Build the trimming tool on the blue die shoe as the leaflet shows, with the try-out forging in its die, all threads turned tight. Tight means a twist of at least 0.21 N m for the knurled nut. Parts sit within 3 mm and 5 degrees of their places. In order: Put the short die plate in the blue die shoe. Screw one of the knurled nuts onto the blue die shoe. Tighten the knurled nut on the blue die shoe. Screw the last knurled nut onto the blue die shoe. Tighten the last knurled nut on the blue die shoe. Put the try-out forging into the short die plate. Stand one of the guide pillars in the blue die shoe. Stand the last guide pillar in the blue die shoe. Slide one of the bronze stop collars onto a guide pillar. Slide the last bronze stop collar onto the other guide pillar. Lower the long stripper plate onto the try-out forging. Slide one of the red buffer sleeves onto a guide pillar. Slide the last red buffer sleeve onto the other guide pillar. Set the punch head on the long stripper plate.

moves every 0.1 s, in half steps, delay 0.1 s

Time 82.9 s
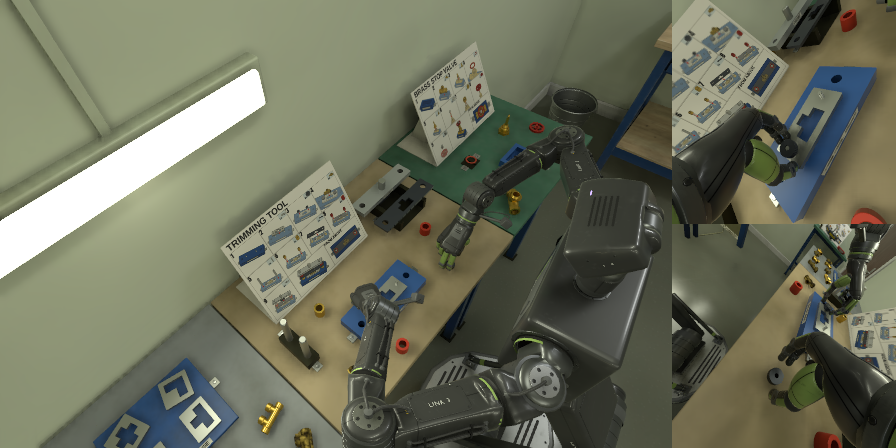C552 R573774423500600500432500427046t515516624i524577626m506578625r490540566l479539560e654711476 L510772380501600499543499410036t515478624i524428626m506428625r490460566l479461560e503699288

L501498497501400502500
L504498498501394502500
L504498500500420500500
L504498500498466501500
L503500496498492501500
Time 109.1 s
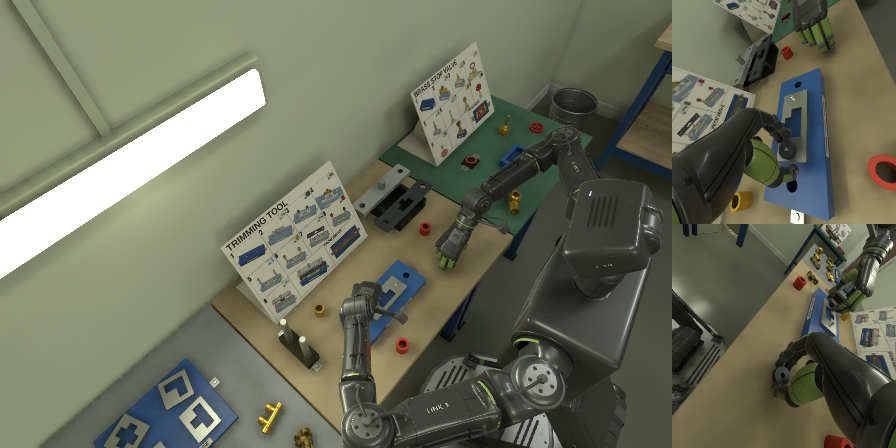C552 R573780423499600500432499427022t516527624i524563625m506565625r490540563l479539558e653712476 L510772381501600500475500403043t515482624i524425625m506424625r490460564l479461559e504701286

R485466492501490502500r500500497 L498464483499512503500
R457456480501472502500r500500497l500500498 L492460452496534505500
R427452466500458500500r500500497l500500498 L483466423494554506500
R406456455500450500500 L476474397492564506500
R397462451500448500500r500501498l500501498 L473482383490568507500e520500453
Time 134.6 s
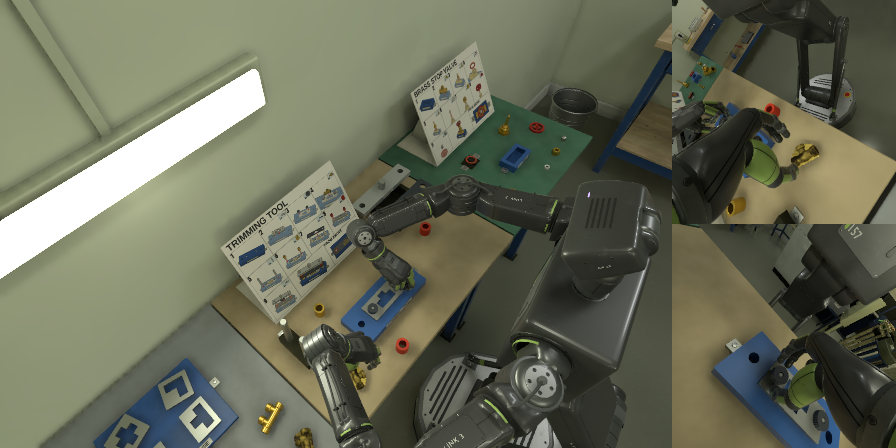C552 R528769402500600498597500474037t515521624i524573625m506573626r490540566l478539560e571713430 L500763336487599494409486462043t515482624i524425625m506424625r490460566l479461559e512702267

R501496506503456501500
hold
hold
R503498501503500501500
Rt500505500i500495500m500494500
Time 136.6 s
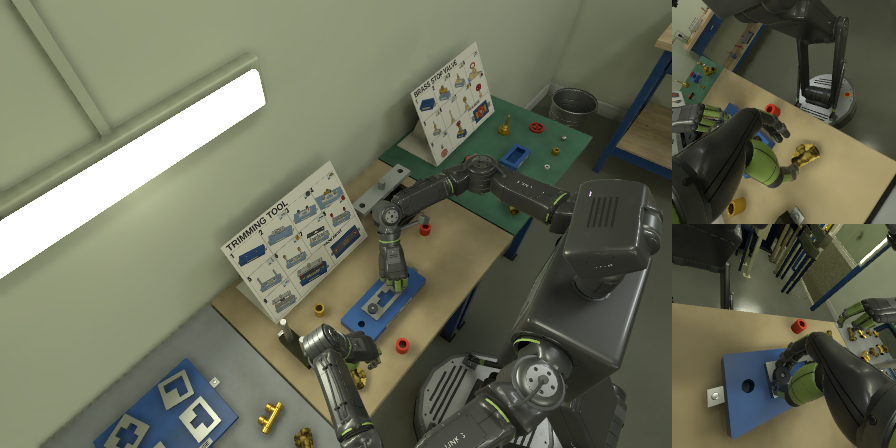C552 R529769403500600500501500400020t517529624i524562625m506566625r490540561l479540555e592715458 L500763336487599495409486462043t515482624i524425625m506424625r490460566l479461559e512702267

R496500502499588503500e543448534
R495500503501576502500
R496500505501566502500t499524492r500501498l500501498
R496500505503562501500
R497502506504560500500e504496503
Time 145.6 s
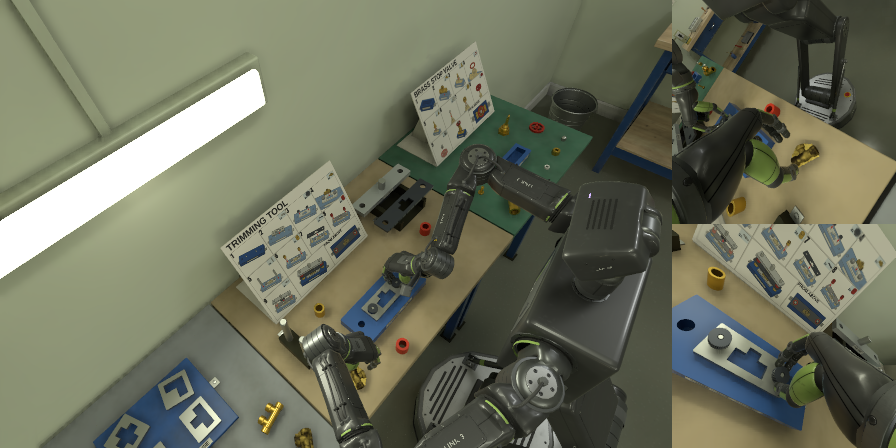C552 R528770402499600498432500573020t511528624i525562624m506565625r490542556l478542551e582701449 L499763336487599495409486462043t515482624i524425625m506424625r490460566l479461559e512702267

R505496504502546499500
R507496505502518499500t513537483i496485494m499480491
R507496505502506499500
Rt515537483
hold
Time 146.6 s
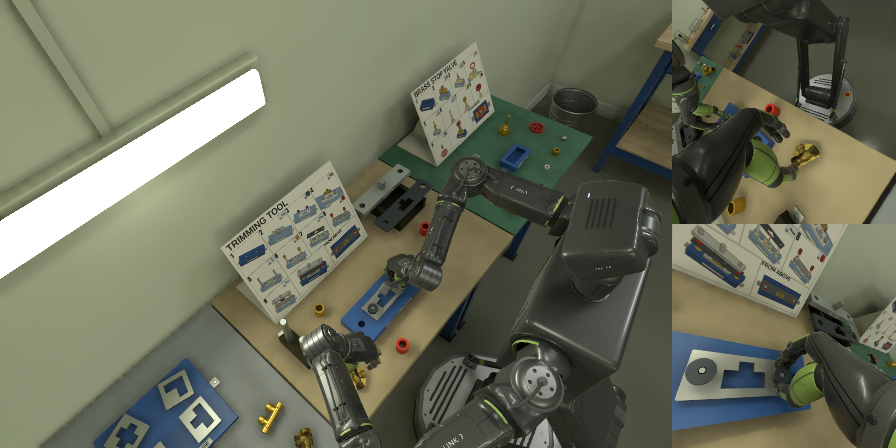C552 R528770402498600500466500594020t510528624i525562625m508566625r490543556l478542551e577704441 L500763336487599495409486462043t515482624i524425625m506424625r490460566l479461559e512701267

hold
Rt506536483m502481491
Rt495528487i496484493m502480490
Rt491512495i497485494m501483492
Ri497484494m499486494
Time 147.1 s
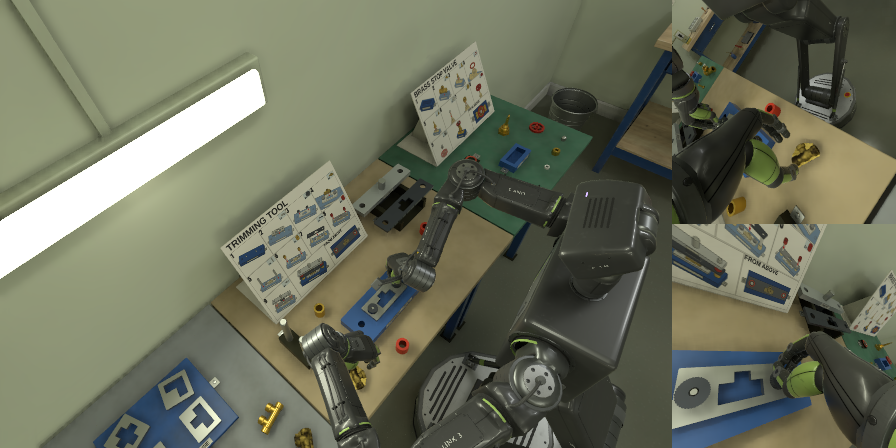C552 R528770404498600500477499597000t529553615i523558624m506557623r490543556l478542551e576705440 L499763337487599494409486462043t515482624i524425625m506424625r490460566l479461559e512701267

Rt493512495i497484494m499487494
Rt493512494i497482493m499486494 Lt500503501i499496501m500504499
Rt494513493i498481492 Lt500512502i497486502m499520487
Ri497480492m501486493 Lt500522501i495476500m499527471
Rm502486493 Lt501525498i495476497m500526456
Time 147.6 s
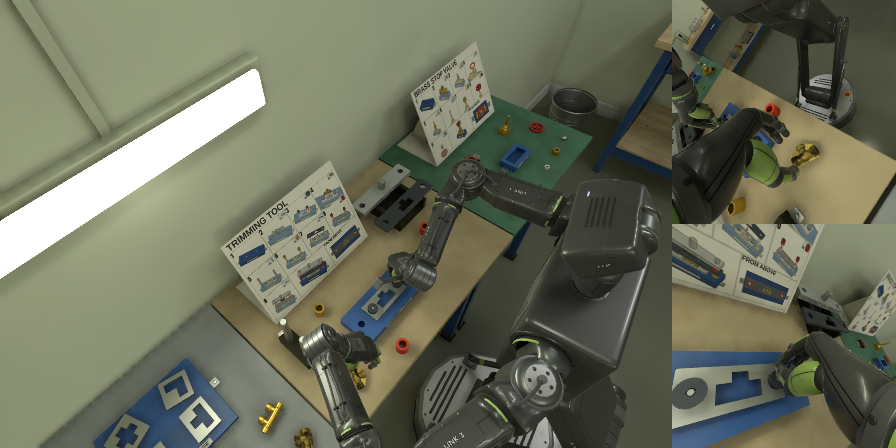C552 R528769404498600501477499597000t526555616i524559625m503554623r490543556l478542551e576705440 L500763337487599495409486462046t514487625i523419627m506431622r490460566l479461559e512702267

Rt494514492i496479492 Lt501518497i495484496m501513468
Li496493498m501505483
Rt496513492 Lm500501494
Rt496513491 Lm500500495
Rt496512491i499480492 Lm500499496
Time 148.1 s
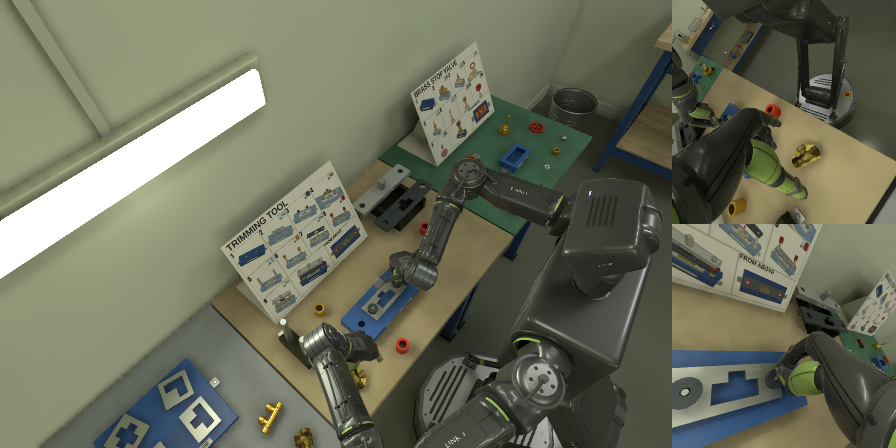C552 R529769405499600501477499597000t524555616i521560626m508554624r490543556l478542551e576705440 L500763337487599494409486462071t515512623i515394624m506457577r490460566l479461559e512702267

Rt497512492 L501502497t500495501i500510501
Rt494501499i500488495m497494496r500499502l500499501 L503516496t500489501i500517499
Rt492479506i501505499m499509500r500497504l501498506 L503532496501502502500t500487501i500515497
R500496484t492463508i502514500m499522502r500498506l501498505 L503546496t500488498i500514486
R502494487t492462509i502515500m500522502e498484496 L503556496499504503500t500489492i501511484
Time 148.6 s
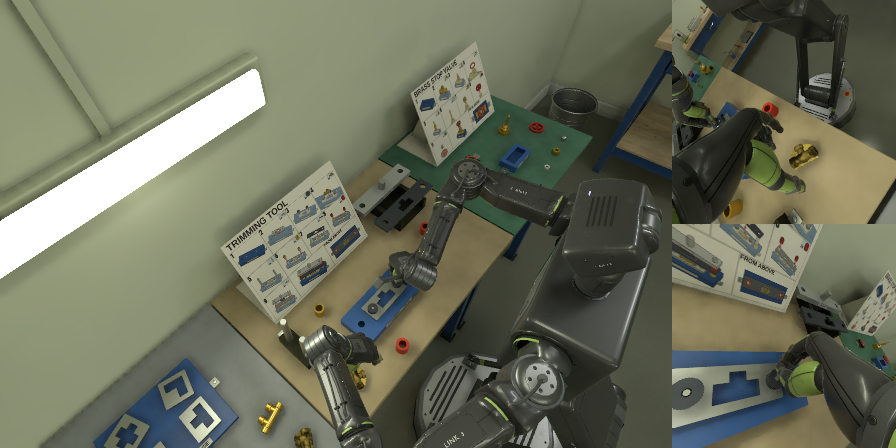C552 R529769404499600501477499597000t523554615i521561625m506555623r490541558l478540553e576705440 L500767337487599494409486462054t515502624i515411623m506456574r490460566l479461559e512703267

R504494495t495463506i502513500m500519501r500500503l500500502e497480495 L501550497t500487485i500504493
R506494499t496469503m500507500r500500502l500500502e497480495 L501536502t500490486i500501497
R503486501t499488501m500501500r500500502e497484495 L502518504t500495499i501504497m500500499
R503480505t500502500r500500502l500500502e505484504 Lt500502501i501502496m501500500
R503470530497494504500t501508500r500500502 Lt500500499i500500501m500501500
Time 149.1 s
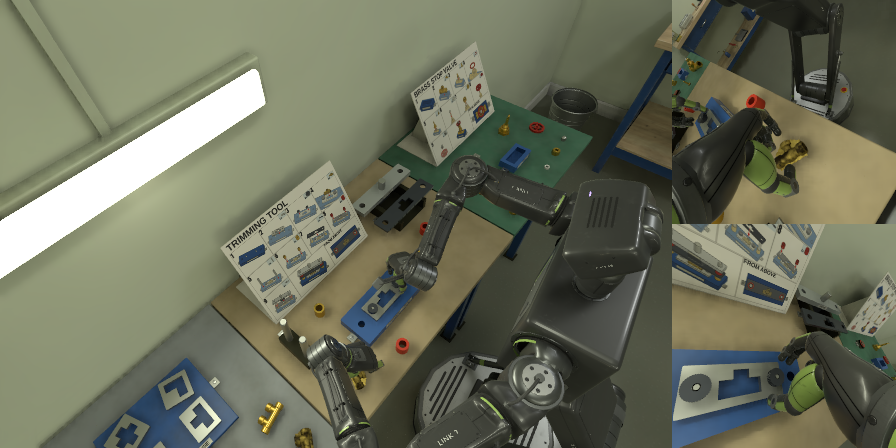C552 R528766402499600500476500597055t514508624i524577625m506578625r490540564l478539558e576699439 L499779336486599494408484464031t516485613i516423608m506456574r490460566l479461559e511705269

R501460561496488509500t501507500r500500502 Lt500494494i500503500m500500499r500499499l500500499
R498462590496484509500l501500501 Lt500498494i500500499m499500500r500500501l500501500
R497474608496482509500 Lt499499501i500503498r500499500l500500499
R495478614495482512500 Lt500502499i500498500m500500501r500500501l500500501
R494478612495484512500
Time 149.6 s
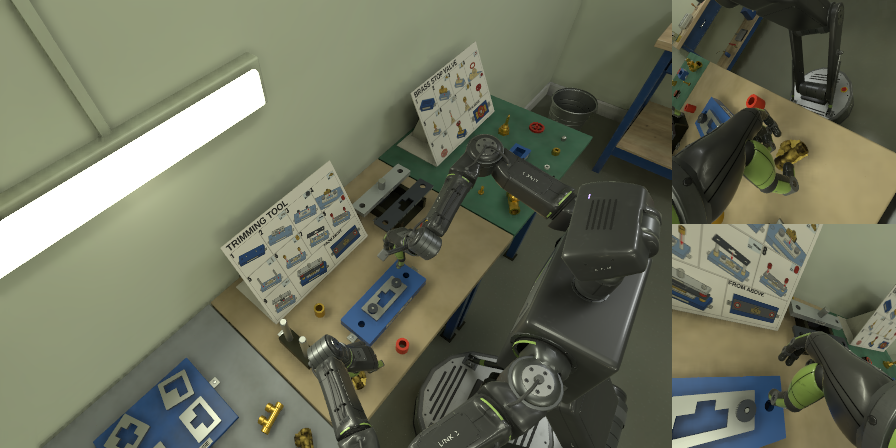C552 R527758421493600497466501594046t515516624i524577625m506577625r490540566l479539560e589694455 L500779336485599494408484464028t516483608i516424607m506457574r490460566l479461559e511706269

R492478611497484511500
R488480609497482511500
R479488609495482512500 L502498499
R471494611492482511500
R463502608492482511500e534514516
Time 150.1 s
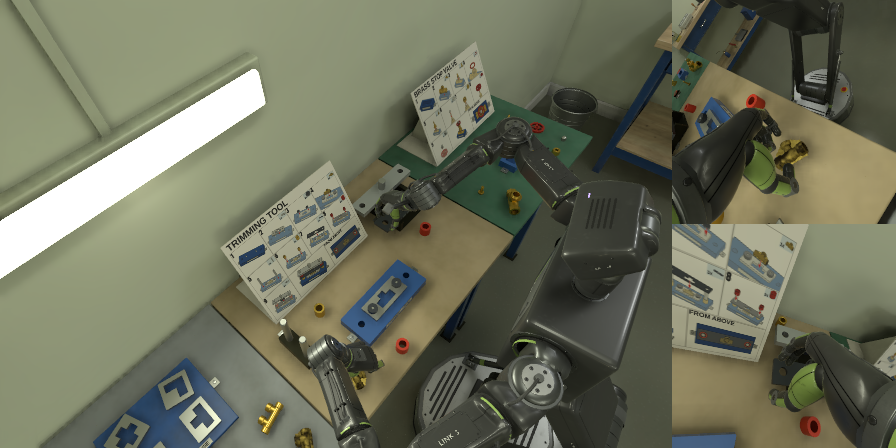C552 R523753451484598491450500587046t515516624i524577625m506577625r490540566l479539560e611696470 L500779336485599494408484464030t516484607i516423608m506457574r490460566l479461560e511706268

R455508602492482511500
R448514601492482511500
R445518596492482511500
R444516589492482511500
R448516580492482511500
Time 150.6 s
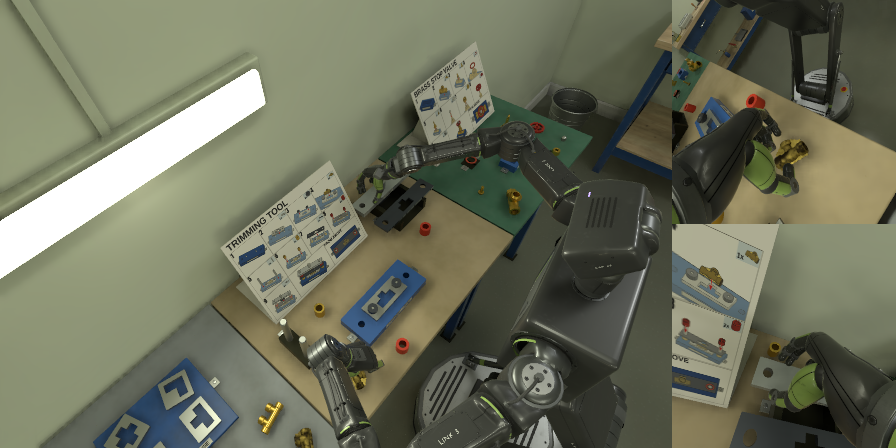C552 R510755479478595480436501577046t515516624i524577625m506577625r490540566l479539560e614702471 L499779336485599494408484464030t516484607i516423608m506457574r490460566l479461560e511706269

R452520567492486511500
R458522552496490509500
R464526535497492506500
R476534511
R486536491
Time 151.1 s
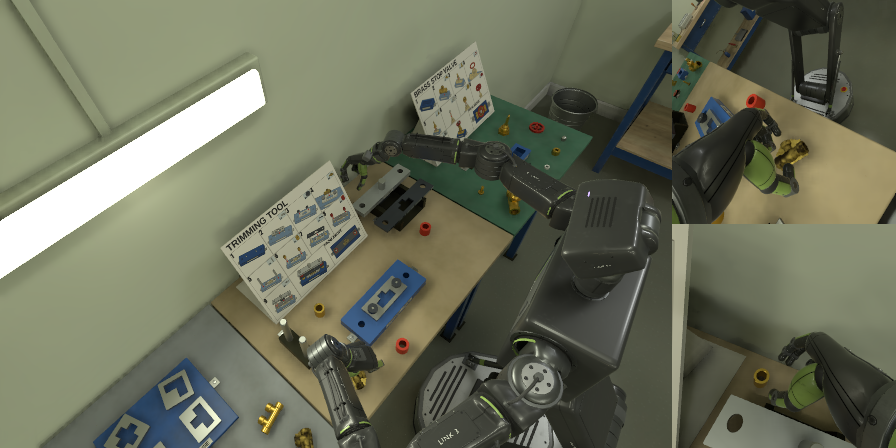C552 R497761497474592473427499568046t515516624i524577625m506577625r490540566l479539560e598713463 L499779336485599494408484464030t516484607i516423608m506457574r490460566l479461560e511706268

R494520489
hold
hold
hold
hold
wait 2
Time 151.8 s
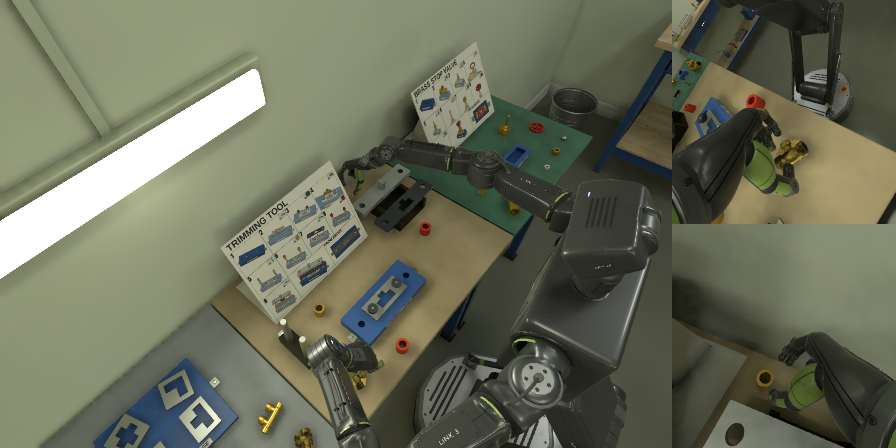C552 R495766496473592472427499568046t515516624i524577625m506577625r490540566l479539560e595716460 L499779336486599494408484464030t516484607i516423608m506457574r490460566l479461560e511706268

R504496495
hold
hold
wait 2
L502498504500498500500
L503498510
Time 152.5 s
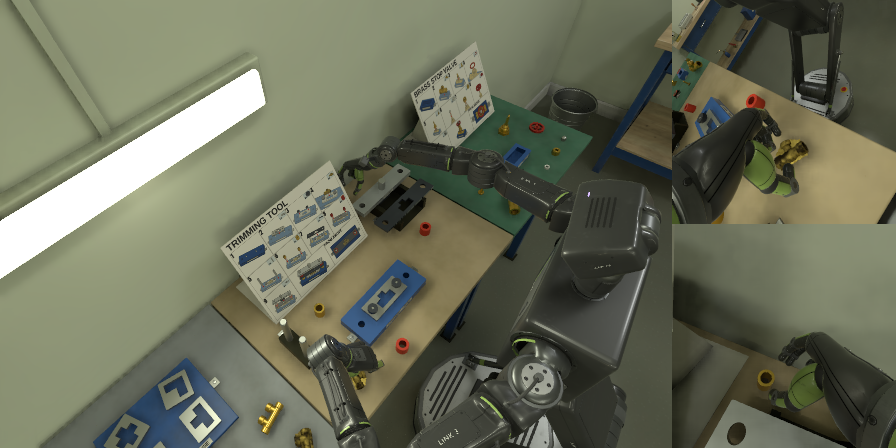C552 R495766496473592472427499568046t515516624i524577625m506577625r490540566l479539560e595716460 L499779336486599494408484464030t516484607i516423608m506457574r490460566l479461560e511706268

L503500510502498499500
L503504505
L503506501
L503508501
L502508499
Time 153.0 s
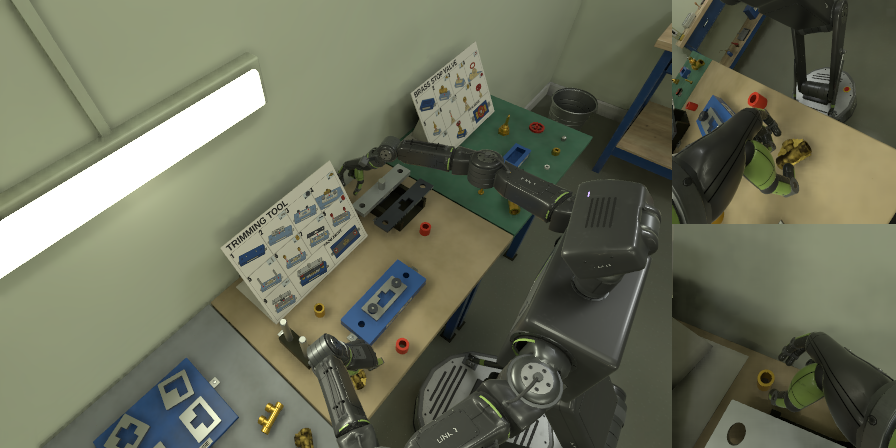C552 R495766496473592472427499568046t515516624i524577625m506577625r490540566l479539560e595716460 L500780338486599495408485462030t516484607i516423608m506457574r490460566l479461560e510706269

L502508499
L503508501
L503508501
L503508501
L503508501
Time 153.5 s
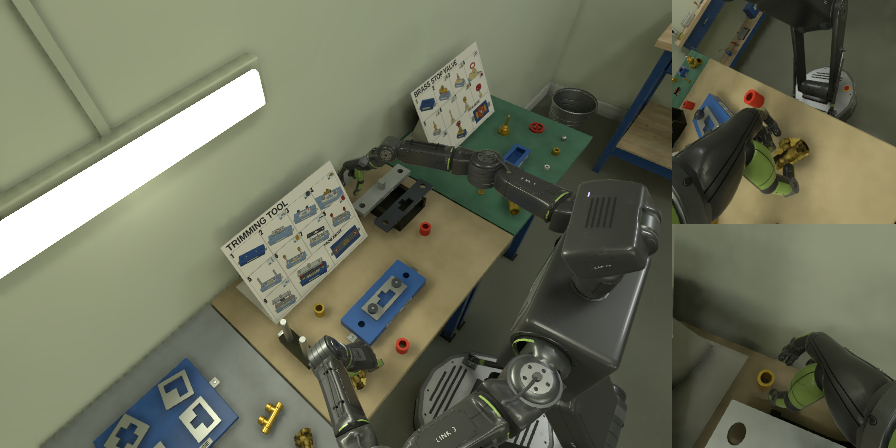C552 R495766496473592472427499568046t515516624i524577625m506577625r490540566l479539560e595716460 L499783338486599495409485462030t516484607i516423608m506457574r490460566l479461560e510707270

L503508501
L503508501
L502510499
L502510499
L503498501
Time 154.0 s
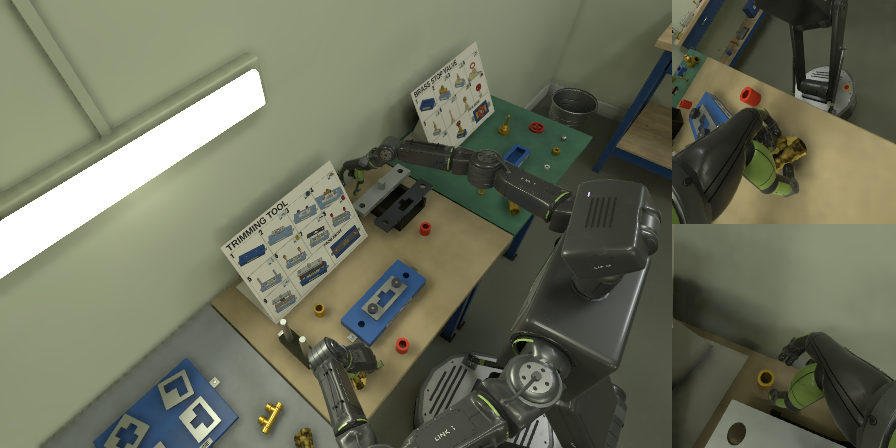C552 R495766496473592472427499568046t515516624i524577625m506577625r490540566l479539560e595716460 L499786338486599495408485462030t516484607i516423608m506457574r490460566l479461560e510708271

L502496499
Li499498500
hold
hold
hold
L504494500
